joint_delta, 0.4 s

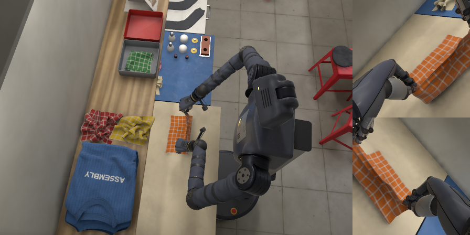R joints 8 55 -56 96 24 -24 30, 387 -259 97, -4 3 -100, 90 44 -2, 0, tips 13 45 124, 25 48 125, 3 52 127, -13 47 122, -28 49 109. L joints 35 16 -99 90 -4 -66 93, 364 -33 96, -3 -4 -100, -98 19 3, 0, tips 11 -43 124, 19 -51 126, 4 -52 127, -13 -47 122, -28 -49 109. Torso joints 931. Base. Camera 325 503 1784, 6 -39 -92, -98 -19 1

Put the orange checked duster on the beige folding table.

R646441396392678424391500t505520491i494488495m502489494r500500500l500501500 L537482528401664591408500t506478491i500515494m500509495r500499500l500500500 B500500500
